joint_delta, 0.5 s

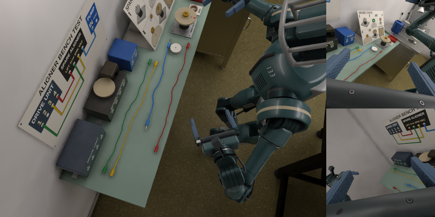R joints 80 31 -18 132 -108 83 59, 371 -63 509, 62 77 -13, 68 -62 -39, 110. L joints 26 52 39 118 -55 96 -7, 320 306 399, 38 -89 -26, -90 -42 13, 110. Torso joints 428. Base. Camera 428 630 1229, 6 -36 -93, -98 -21 2

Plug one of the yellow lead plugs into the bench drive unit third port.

R503498498500499501502500 L499499504499501502500500 B544442445
